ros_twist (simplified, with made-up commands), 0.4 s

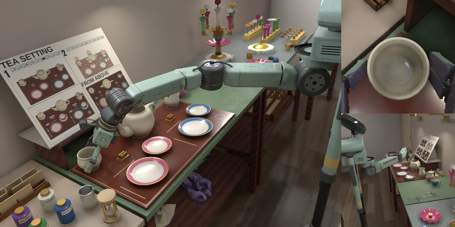R 821 580 40, 43 38 -82, 66 -75 0, 96. Base. Camera 120 1090 643, 49 -72 -49, -85 -51 -9

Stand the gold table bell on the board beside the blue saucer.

twist: {linear: {x: -0.042, y: -0.037, z: 0.097}, angular: {x: 0.00, y: 0.00, z: 0.00}}
gripper: {position: 0.096}
cmd_vel: {linear: {x: 0.000, y: 0.000}, angular: {z: 0.000}}
